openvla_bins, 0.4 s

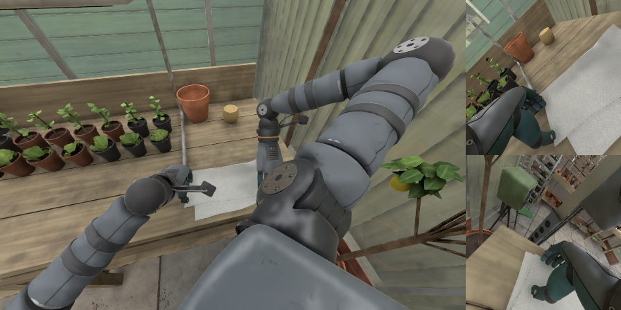R 122 80 507, 0 65 76, 10 76 -64, 52, tips 15 13 125, 21 80 125, 4 80 125, -13 81 121, -28 83 109. L -141 106 484, -1 61 79, 7 79 -61, 52, tips 15 -13 124, 21 -80 125, 4 -80 125, -12 -81 122, -27 -83 109. Camera 467, 0 -64 -77

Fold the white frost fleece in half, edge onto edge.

130 131 135 128 123 122 139 128 128 128 128 128 128 128 128 128 128 128 128 128 128 128 131 140 135 128 129 129 139 128 128 128 128 128 128 128 128 128 128 128 128 128 128 128
